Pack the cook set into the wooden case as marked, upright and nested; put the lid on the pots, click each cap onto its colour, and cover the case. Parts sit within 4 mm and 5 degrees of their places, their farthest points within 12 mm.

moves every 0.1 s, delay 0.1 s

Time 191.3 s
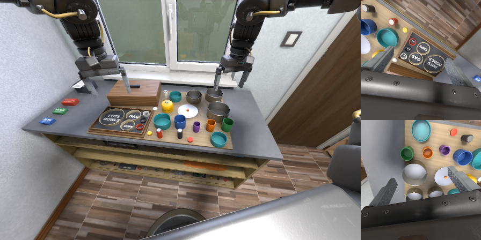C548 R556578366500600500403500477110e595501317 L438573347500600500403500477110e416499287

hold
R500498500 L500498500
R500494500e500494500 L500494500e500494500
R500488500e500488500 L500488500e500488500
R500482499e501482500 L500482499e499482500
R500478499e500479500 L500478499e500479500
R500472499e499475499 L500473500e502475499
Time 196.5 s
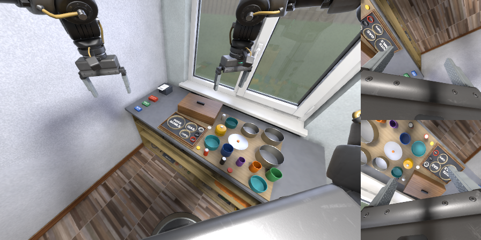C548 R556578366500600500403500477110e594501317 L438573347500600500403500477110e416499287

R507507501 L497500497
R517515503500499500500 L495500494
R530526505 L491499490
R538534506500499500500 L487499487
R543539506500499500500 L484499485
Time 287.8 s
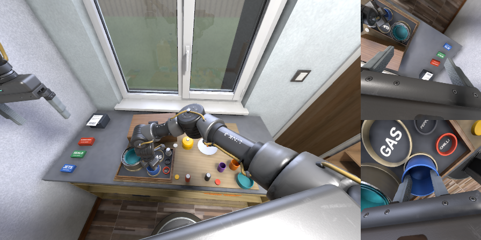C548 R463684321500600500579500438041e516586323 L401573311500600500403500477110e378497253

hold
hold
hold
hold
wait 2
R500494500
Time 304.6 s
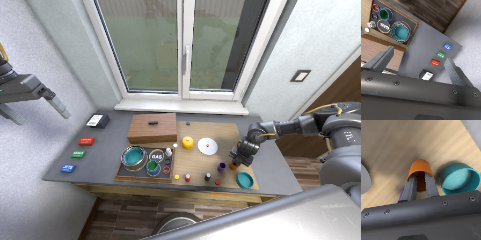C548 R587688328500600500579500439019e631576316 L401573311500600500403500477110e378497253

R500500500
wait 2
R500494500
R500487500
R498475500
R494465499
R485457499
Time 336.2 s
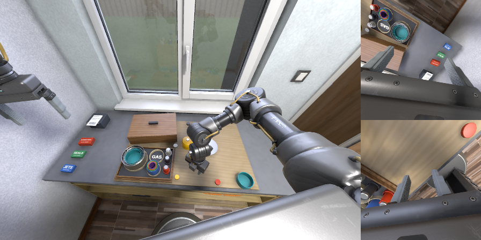C548 R527676314500600500579501439046e572579340 L401573311500600500403500477110e378497253

R557504493
R557504492
R556504493
R557505493
R557504493
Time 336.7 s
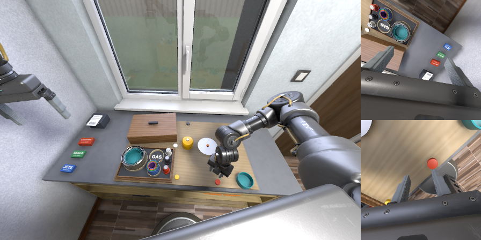C548 R559678311500600500579500439046e609579331 L401573311500600500403500477110e378497253

R557505492
R557505493e560490458
R556506493e555493452
R552507494e549497449
R547508494e540497453
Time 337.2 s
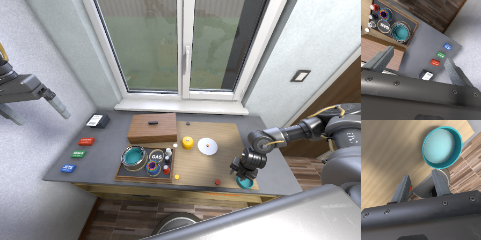C548 R584681307500600500579500439046e633576314 L401573311500600500403500477110e378497253

R536509496e527495467
R523509497
R511506499
hold
hold
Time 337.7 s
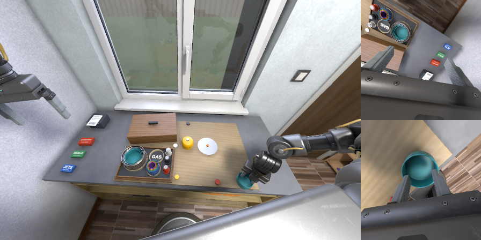C548 R597685306500600500579500439046e645575299 L401573311500600500403500477110e378497253

hold
hold
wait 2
R499500500
hold
hold
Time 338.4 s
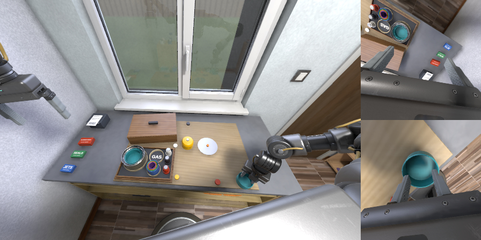C548 R597685306500600500579500439046e645575299 L401573311500600500403500477110e378497253

hold
R499510500
R499520500
R499522500
R500517500
R500511500
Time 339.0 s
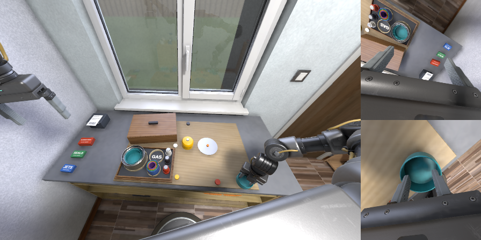C548 R597691306500600500579500439046e643579301 L401573311500600500403500477110e378497253

R500508500500500500513
R500505500
hold
R500501500
hold
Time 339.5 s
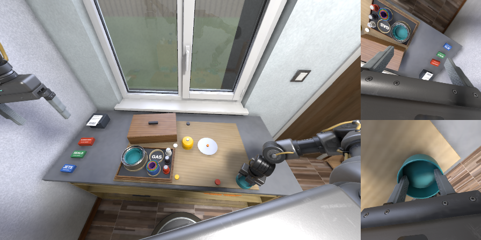C548 R597694306500600500579500439057e642581302 L401573311500600500403500477110e378497253

R500501500
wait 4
R500495500
R500488500
R497476501
R492468503
R476472510e489490519
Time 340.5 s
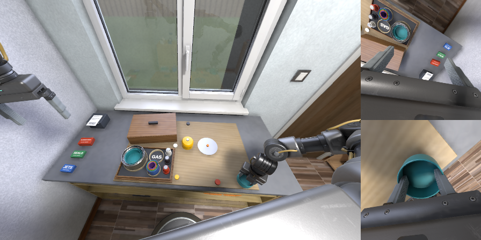C548 R596688306500600500579500439057e643578301 L401573311500600500403500477110e378497253

R460483517
R450491521
R447494522
R446494522
R447495521
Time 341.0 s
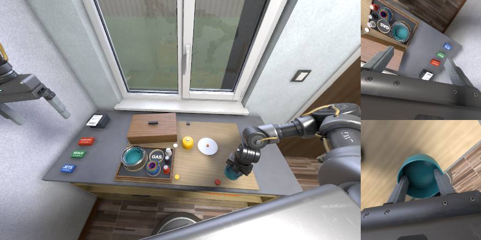C548 R575681315500600500579500439057e630578316 L401573311500600500403500477110e378497253

R448494521e448500535
R448495521e447499531
R448494522e448499526
R447495522e449500522
R448494522e449499518
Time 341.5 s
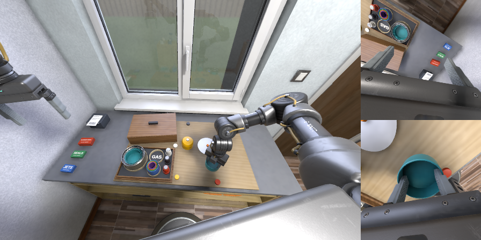C548 R549678325500600500579500439057e604579333 L401573311500600500403500477110e378497253

R448494521e449498515
R448494521e449495513
R449495521e450497509
R448495522e451498506
R448494521e452499503
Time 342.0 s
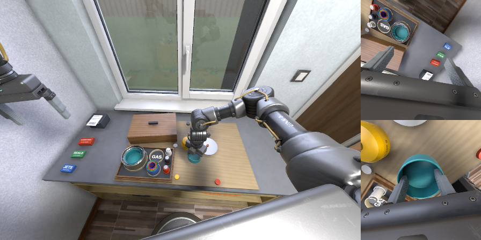C548 R522676336500600500579500439057e578578340 L401573311500600500403500477110e378497253

R447494521e449497501
R448494521e449496498
R449495522e448496495
R449495522
R448495522
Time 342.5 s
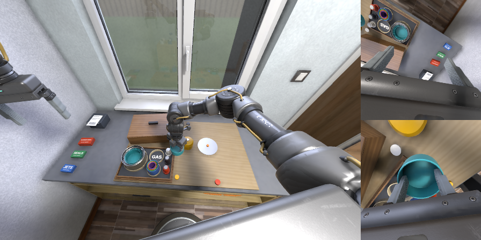C548 R496673347500600500579500439057e552576340 L401573311500600500403500477110e378497253

R449494521
R458495517
R470497512
R484498507
R495499503
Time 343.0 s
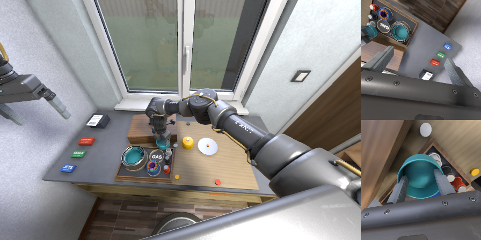C548 R475671355500600500579500439057e525576331 L401574311500600500403500477110e379497253

hold
hold
hold
hold
B500500501
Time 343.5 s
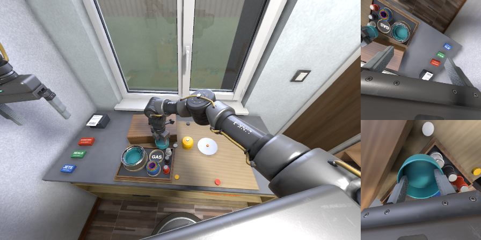C548 R475671355500600500579500439057e524576331 L401573311500600500403500477110e378497253

R500500500 B500500509
B500500525
R499500499 L499500499 B500500543
L497500497 B500500557
R496499498 B500500566
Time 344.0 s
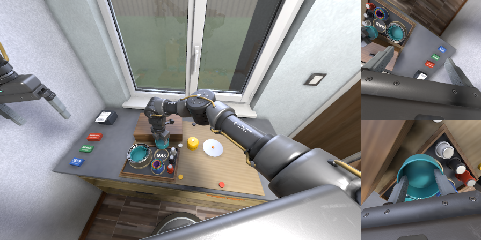C548 R474671355500600500579500439057e526576330 L400573311500600500403500477110e378497255

B500500569
B500500565
L502499500 B500500557
B500500543
R502500501 B500500527
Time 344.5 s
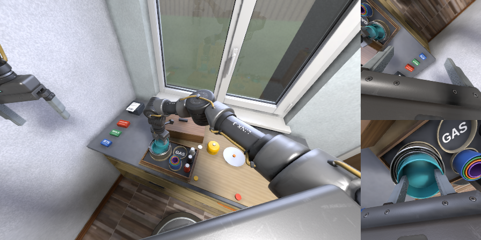C547 R474671355500600500579500439057e526576330 L401573311500600500403500477110e379497255

R502500501 L502500501
R503500501 L503500502
hold
hold
hold
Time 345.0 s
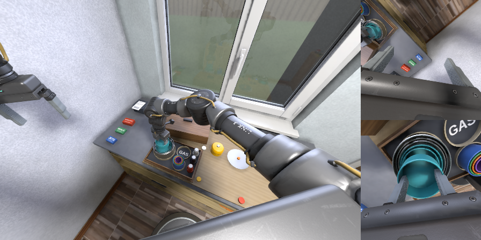C548 R475671355500600500579500439057e524576330 L401573311500600500403500477110e378497253

hold
hold
hold
hold
hold
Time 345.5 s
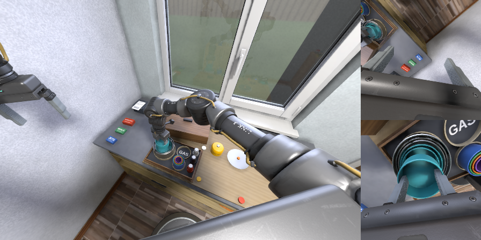C548 R475671355500600500579500439057e524576331 L401573311500600500403500477110e378497253

hold
hold
R502508500
R504516501
R504521501
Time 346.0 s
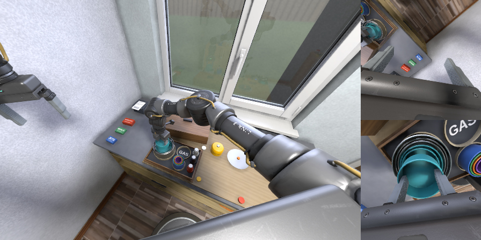C548 R475673355500600500579500439057e524577331 L401573311500600500403500477110e378497253

R502520501
R501523499
R500524499
R500521499
R500515500
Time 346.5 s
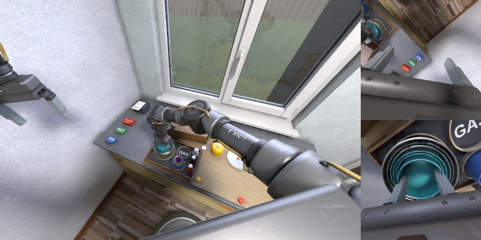C548 R476684355500600500579500439057e522585327 L401573311500600500403500477110e378497253

R500508500
hold
hold
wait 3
R500500500500500500490
hold
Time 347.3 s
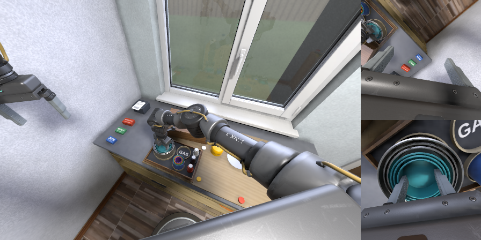C548 R476687355500600500579500439057e520588325 L401573311500600500403500477110e378497253

hold
hold
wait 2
R500494500
R500487500
R501475501
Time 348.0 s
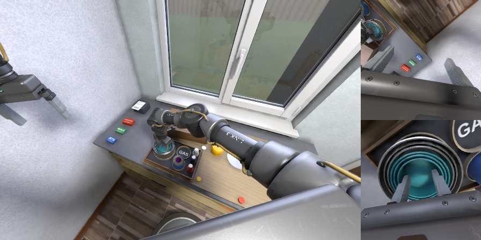C548 R476686355500600500579500439047e520587325 L401573311500600500403500477110e378497253

R502466500
R507458500
R515457499500501500540
R532471500500501500540
R547488500499501500540e552487520
